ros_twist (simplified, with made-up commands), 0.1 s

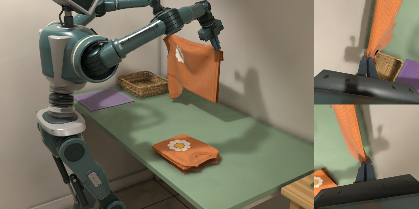R 661 -203 1190, 45 -2 -89, 89 -1 45, 4. L 672 221 1190, 46 1 -89, -89 3 -46, 4. Base. Camera -486 -1524 1579, 49 79 -36, 85 -53 -1

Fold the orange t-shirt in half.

right_twist: {linear: {x: 0.019, y: -0.003, z: -0.007}, angular: {x: -0.06, y: -0.05, z: 0.09}}
right_gripper: {position: 0.005}
left_twist: {linear: {x: 0.000, y: 0.000, z: 0.000}, angular: {x: 0.00, y: 0.00, z: 0.00}}
left_gripper: {position: 0.000}
cmd_vel: {linear: {x: 0.000, y: 0.000}, angular: {z: 0.00}}
